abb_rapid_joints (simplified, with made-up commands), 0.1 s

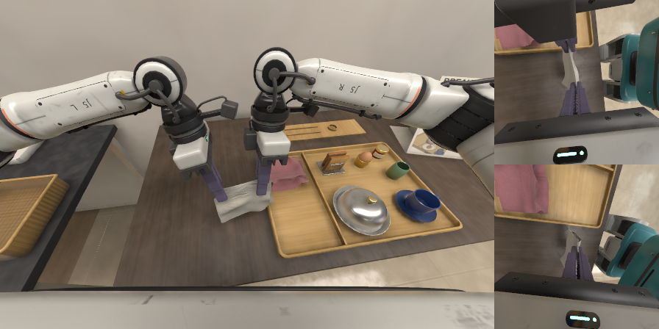R joints 88 21 -83 100 -75 97 163, 354 -35 999, -27 4 -96, -95 -15 26, 4. L joints 84 36 -78 114 -76 88 -1, 336 62 1000, -23 -24 -94, -95 -15 27, 3. Torso joints 397. Base. Head 0 52. Camera 145 0 1360, 62 0 -78, 0 -100 0
T_ROB_R: MoveAbsJ [87.8,20.7,-82.7,100.0,-75.2,97.5,162.8], v10, fine, tool0;
T_ROB_R: g_MoveTo 3.6;
T_ROB_L: MoveAbsJ [83.6,36.4,-78.3,114.4,-75.6,88.2,-1.3], v10, fine, tool0;
T_ROB_L: g_MoveTo 3.5;
Set_torso [397.2];
Set_base [0.0,0.0,0.0];
Set_head [0.0,51.7];

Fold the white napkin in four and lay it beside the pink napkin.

T_ROB_R: MoveAbsJ [89.6,25.6,-85.5,105.6,-71.6,95.4,163.9], v300, fine, tool0;
T_ROB_R: g_MoveTo 5.6;
T_ROB_L: MoveAbsJ [82.9,33.4,-78.7,115.9,-75.2,86.7,3.2], v200, fine, tool0;
T_ROB_L: g_MoveTo 0.0;
Set_torso [398.4];
Set_base [0.0,0.1,0.0];
Set_head [0.2,51.6];
